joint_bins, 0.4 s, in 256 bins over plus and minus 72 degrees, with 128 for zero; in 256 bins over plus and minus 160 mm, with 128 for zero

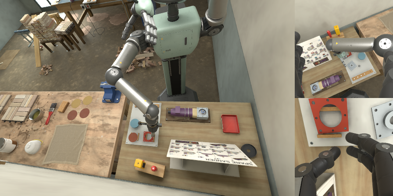R joints 101 28 -120 84 -73 9 -28, 588 -240 89, -1 -12 -99, -99 13 -1, 8, tips 0 -15 145, 23 12 147, 0 12 147, -23 102 130. L joints 163 -1 -82 80 -78 25 -120, 388 -188 707, 69 -38 -61, -58 -80 -15, 126, tips 0 76 145, 23 -74 147, 0 -74 147, -23 -74 147. Torso joints 794. Base. Camera 901 -93 1087, -50 -15 -85, 5 98 -21

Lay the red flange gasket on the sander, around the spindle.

126 129 125 121 129 129 119 90 128 117 128 128 140 128 128 140 128 128 128 128 128 128 128 128 128 128 128 255 128 128 128 128 128 128 128 128 128 128 128 128 128 128 128 128
